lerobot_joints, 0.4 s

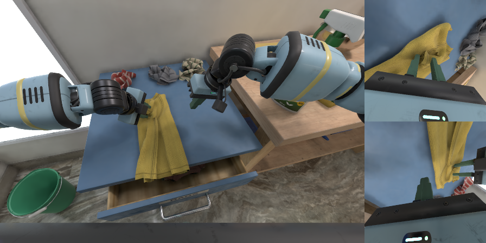R joints 118 31 -85 101 -95 69 -124, 548 -39 224, 19 38 -90, -28 90 32, 0. L joints 115 43 -97 111 53 -60 -31, 581 141 156, 53 -21 -82, 77 -29 57, 29. Torso joints 353. Base. Head 0 52. Camera 208 0 568, 62 0 -79, 0 -100 0
{"right_j1.pos": 117.8, "right_j2.pos": 30.7, "right_j3.pos": -84.9, "right_j4.pos": 100.6, "right_j5.pos": -94.8, "right_j6.pos": 68.8, "right_j7.pos": -123.9, "right_grip.pos": 0, "left_j1.pos": 115.2, "left_j2.pos": 43.2, "left_j3.pos": -96.8, "left_j4.pos": 111.5, "left_j5.pos": 53.1, "left_j6.pos": -59.9, "left_j7.pos": -31.5, "left_grip.pos": 26, "t1.pos": 353.4, "forward.pos": 0.0, "left.pos": 0.0, "turn_left.pos": 0.0, "pan.pos": 0.0, "tilt.pos": 51.9}

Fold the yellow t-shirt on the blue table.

{"right_j1.pos": 117.8, "right_j2.pos": 30.7, "right_j3.pos": -84.9, "right_j4.pos": 100.6, "right_j5.pos": -94.8, "right_j6.pos": 68.8, "right_j7.pos": -123.9, "right_grip.pos": 0, "left_j1.pos": 115.1, "left_j2.pos": 42.9, "left_j3.pos": -96.7, "left_j4.pos": 110.9, "left_j5.pos": 53.2, "left_j6.pos": -59.8, "left_j7.pos": -31.8, "left_grip.pos": 26, "t1.pos": 353.4, "forward.pos": 0.0, "left.pos": 0.0, "turn_left.pos": 0.0, "pan.pos": 0.0, "tilt.pos": 51.9}
